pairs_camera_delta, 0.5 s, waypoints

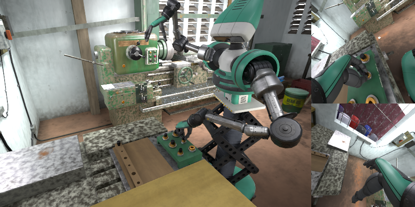R 5 -397 1103, 0 91 41, -99 5 -9, 96, tips 15 -12 123, 21 106 124, 4 106 125, -13 107 122, -28 104 102. L 164 193 1017, 0 91 42, 65 32 -69, 5, tips 15 -37 124, 24 -56 125, 5 -56 124, -10 -42 56, -22 -42 51. Base. Camera 683, -1 -91 -42

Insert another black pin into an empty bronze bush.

R: position x=+0 y=+0 z=+0 | L: position x=+0 y=-12 z=-5 rotation rx=-0.1 ry=+0.1 rz=-0.2 grip=+6 thumb thumb_x=+0 thumb_y=+4 thumb_z=+0 index index_x=+0 index_y=-4 index_z=+0 middle middle_x=+0 middle_y=-4 middle_z=+1 ring ring_x=+0 ring_y=+0 ring_z=+0 little little_x=+0 little_y=+0 little_z=+0 | base forward=+0 left=+0 turn_left=+0.0
